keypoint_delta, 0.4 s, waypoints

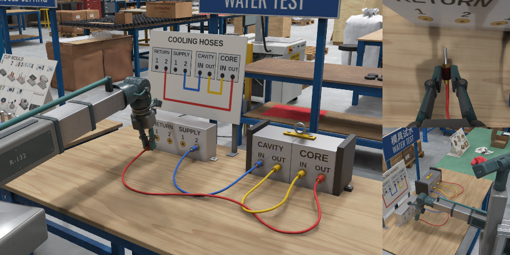R -154 550 1447, 12 97 23, 88 0 -48, 17. Base. Camera 610, 0 32 95, 100 1 0

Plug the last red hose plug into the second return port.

R528500512520499490489499503 B500500500
